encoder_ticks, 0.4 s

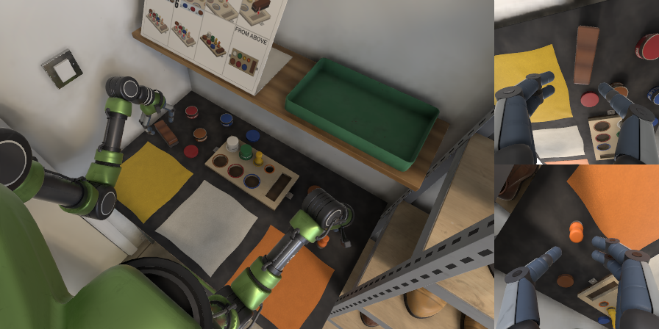R joints 10 7 112 -17 -82 -155, 533 -332 100, 0 1 -100, -79 61 0, 45, tips 0 -32 145, 12 31 147, -12 30 146. L joints 24 8 112 25 -88 146, 522 370 111, 0 0 -100, 96 -28 0, 66, tips 0 42 145, 12 -41 147, -12 -41 147. Torso joints 599. Base. Camera 131 -308 991, 43 30 -85, 59 -80 1
2161,2126,3320,1850,1110,282,45,0,-32,145,12,31,147,-12,30,146,2326,2144,3319,2329,1052,3707,66,0,42,145,12,-41,147,-12,-41,147,599,0,0,2048

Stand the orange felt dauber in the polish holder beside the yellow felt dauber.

2175,2121,3319,1844,1118,283,45,0,-32,145,12,31,147,-12,31,146,2326,2144,3319,2329,1052,3707,66,0,42,145,12,-41,147,-12,-41,147,599,0,0,2048
